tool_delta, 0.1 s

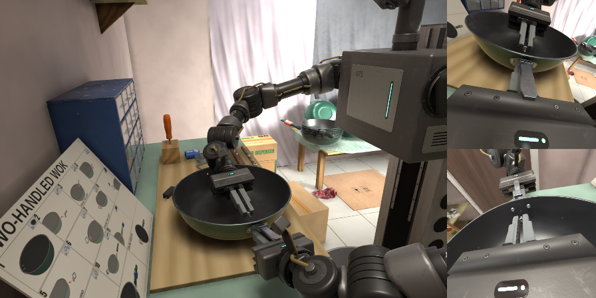R 38 387 570, 34 32 -88, -93 0 -36, 8. L 63 412 505, -35 24 91, 93 0 36, 7. Base. Camera 475, -2 36 93, 100 5 0

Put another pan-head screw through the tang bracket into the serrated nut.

R500500501500500497493 L500500500500500500494 B500500500
